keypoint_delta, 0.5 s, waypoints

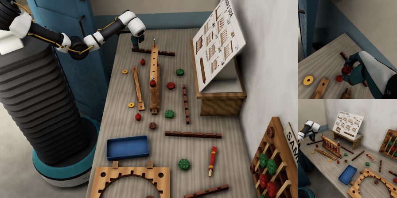R -132 897 1253, 0 100 0, -11 0 99, 22, tips 15 28 124, 24 65 126, 6 66 125, -10 41 60, -22 40 54. Base. Camera 1024, -5 73 68, 100 6 0

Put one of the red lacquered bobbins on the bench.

R459595517499500516499500485t500505499i499498500m500497499r500500500l500500499 B500500500
